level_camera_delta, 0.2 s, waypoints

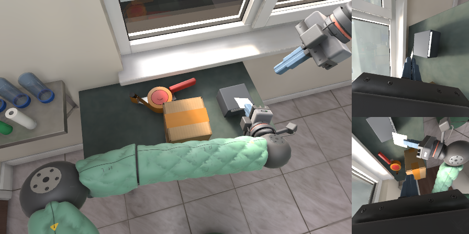R 272 392 308, -47 88 -9, 19 0 -98, 0. L 264 602 303, 2 52 85, -4 85 -52, 0. Base. Camera 805, 3 91 40, 100 -3 0

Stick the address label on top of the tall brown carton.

R498502499500500500500 L466452491486531489501 B500500500
